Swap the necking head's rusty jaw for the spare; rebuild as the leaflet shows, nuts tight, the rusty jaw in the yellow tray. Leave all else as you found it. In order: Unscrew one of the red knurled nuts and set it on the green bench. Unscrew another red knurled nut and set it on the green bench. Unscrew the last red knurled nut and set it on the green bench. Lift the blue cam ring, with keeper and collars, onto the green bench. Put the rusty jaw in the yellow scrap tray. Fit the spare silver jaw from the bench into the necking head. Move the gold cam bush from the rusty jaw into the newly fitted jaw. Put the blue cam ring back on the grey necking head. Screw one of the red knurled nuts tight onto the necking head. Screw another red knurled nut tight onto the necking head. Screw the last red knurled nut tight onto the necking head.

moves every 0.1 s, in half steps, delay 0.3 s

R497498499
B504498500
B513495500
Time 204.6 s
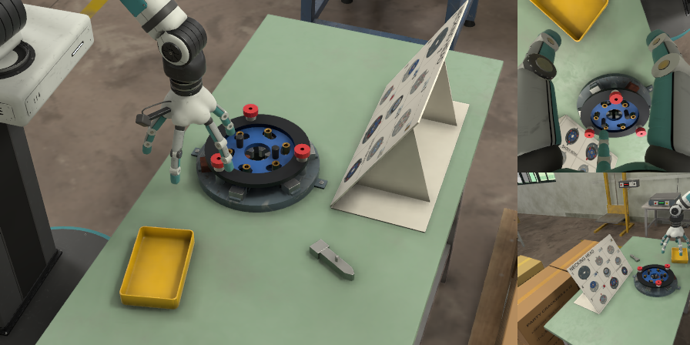C543 R460782572500600500533500594158t500410647i585472647m553573647r447573647l415472647e390655609

B525490500
B535486500
B540484500
B540484500
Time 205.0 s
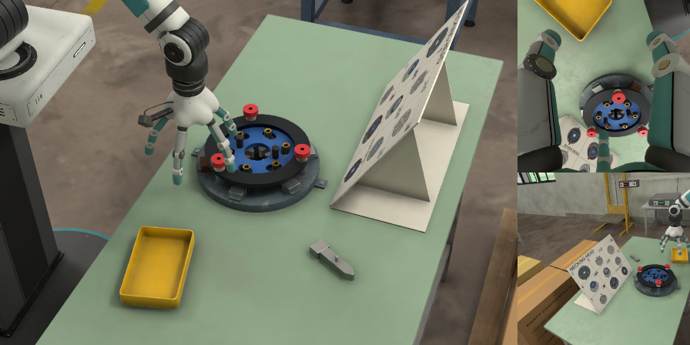C543 R463781570500600500533500594158t500410647i585472647m553573647r447573647l415472647e392655607

B533487500
B523491500
B510496500
hold
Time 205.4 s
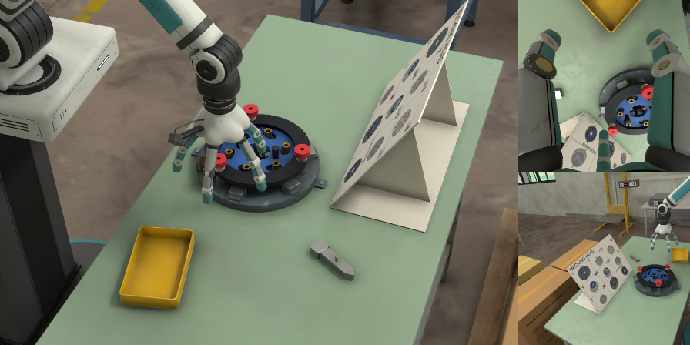C543 R478782557500600500533500594158t500410647i585472647m553573647r447573647l415472647e405655596

hold
hold
hold
hold
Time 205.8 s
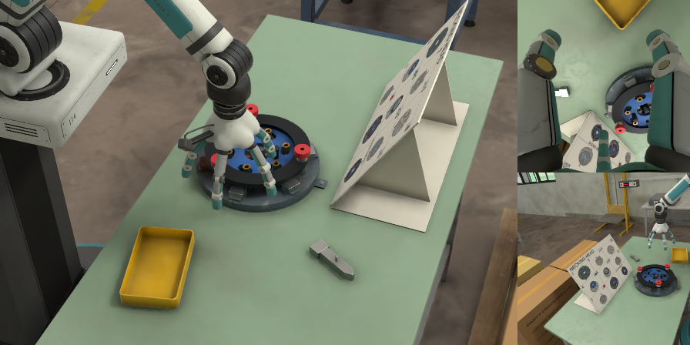C543 R480781555500600500533500594158t500410647i585472647m553573647r447573647l415472647e410655592

hold
hold
R494498513500502500500t500501500i499500500m499499500r501499500l501500500
R492498526500510500500t500504500i496501500m497496500r503496500l504501500
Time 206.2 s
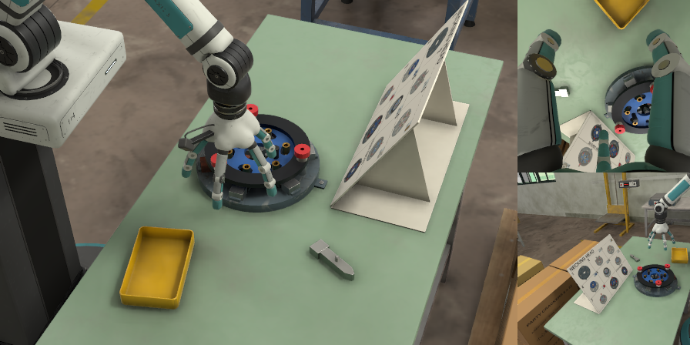C543 R481782555500600500533500594158t500410647i585472647m553573647r447573647l415472647e410656591

R491498529500532500500t500508500i493502500m496494500r504494500l507503500
R491498524500554500500t500510500i491503500m495492500r505492500l509503500
R491498522500562500500t500510500i490504500m494492500r506492500l510503500
R491498522500564500500t500508500i490504500m494492500r506492500l510503500
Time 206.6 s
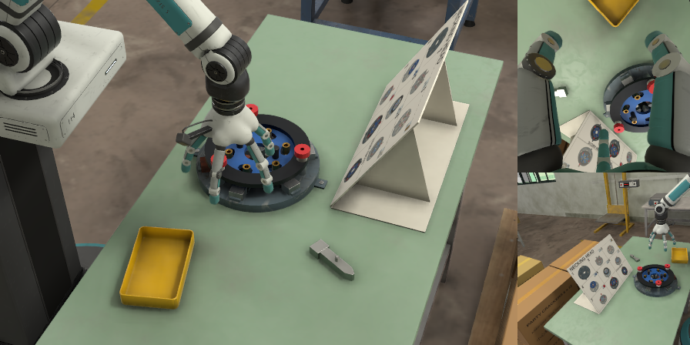C543 R480782558500600500539500592157t500413647i583473647m551570647r449570647l417473647e409655593

R492498526502564499500t500506500i490503500m494492500r506492500l510503500
R491498529502564499500t500505500i490503500m494491500r506491500l510503500
R489498529500564500500t500506500i490503500m494491500r506491500l510504500
R489498529500564500500t500507500i490503500m494491500r506491500l510504500
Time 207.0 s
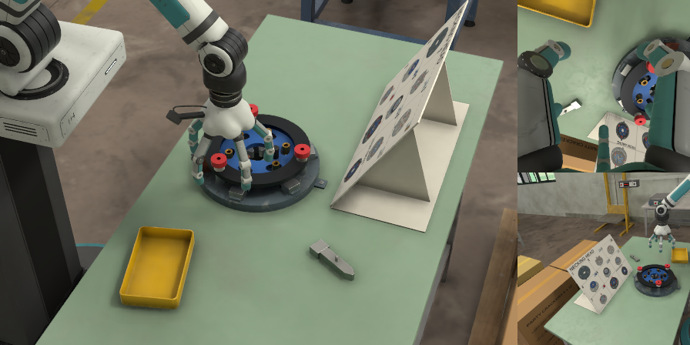C543 R478782564499600500577501563133t500425647i570477647m544560647r456560647l429477647e408654595

R490498531500566500500t500508500i489503500m493491500r507491500l510504500
R490498531500566500500t500508500i489504500m493491500r507491500l511503500
R488498532500564500500t500508500i489504500m493491500r507491500l511503500
R490498531499564498500t500508500i489504500m493491500r507491500l511503500
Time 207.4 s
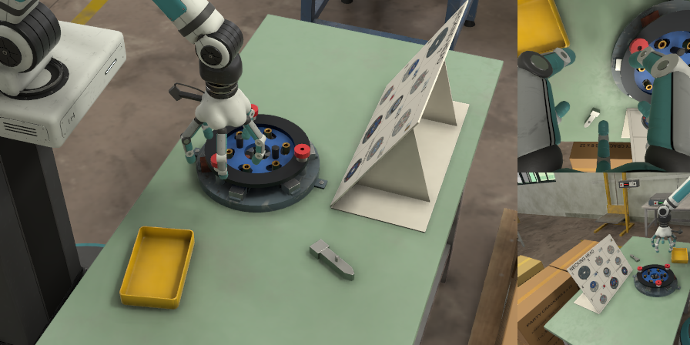C543 R477782570500600500598500519111t500433647i559481647m537550647r463550647l441481647e405653598

R489498529502564499500t500508500i489503500m493491500r507491500l511504500
R489498529502564499500t500509500i495502500m497496500r503496500l505502500
R491498529500564500500t500510500i495502500m497495500r503495500l505502500
R491498529500566500500t500511500l503501500
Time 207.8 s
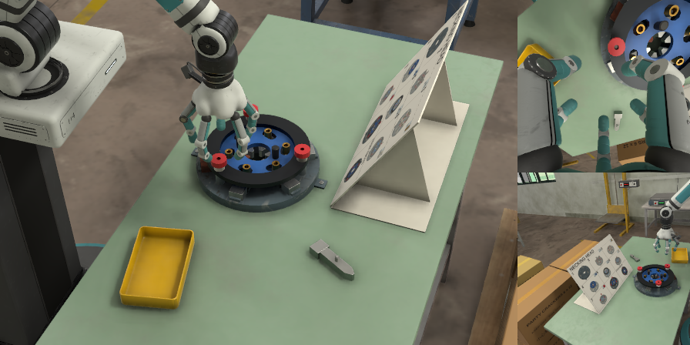C543 R475782578500600499595500469087t500443647i546485647m528539647r472539647l454485647e402652600

R490500527502566499500t500504499i493502498m496494498r504494498l507502498
R491500522502564499500t500514496i479507493m487482493r513482493l521507493
R492502520500564500500t500503500i500499500m500501500r500501500l501500500
R493506517500564500500t500507499i495501499m497496499r503496499l505501499
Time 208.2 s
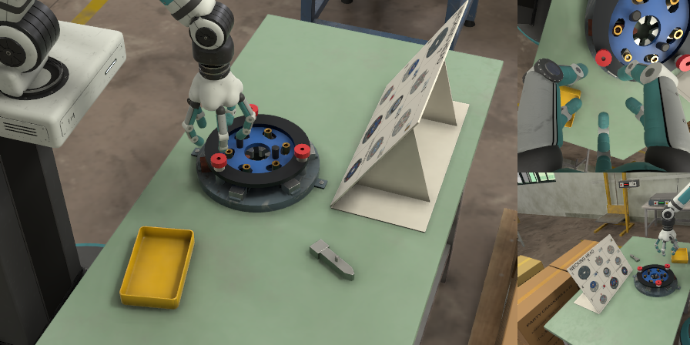C543 R473781584500600500568500427070t500455647i540487647m525534647r475534647l460487647e400651602

R494510515500564500500t500497502i510496503m506509503r494509503l490497503
R495512510500566500500
R496512506502566499500t500497501
R496512501502564499500
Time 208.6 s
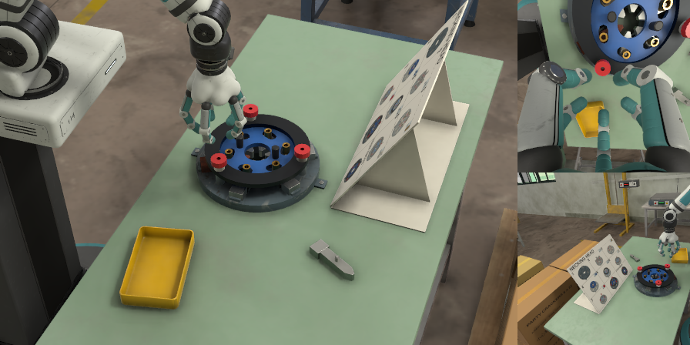C543 R472783589500600500525500403055t500462646i532489645m520527645r480527645l468490645e399650604

R496510499500564500500
R497508499500560500500i501500500
R498504501500536500500
R497500499499512498500
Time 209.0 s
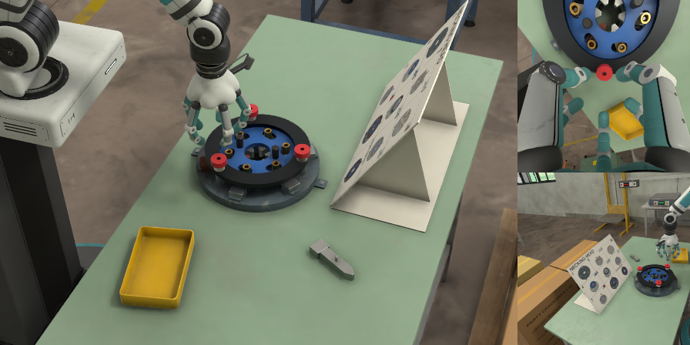C543 R471786590500600500475500403065t500459647i538487647m524533647r476533647l462488646e401651604

hold
hold
hold
hold
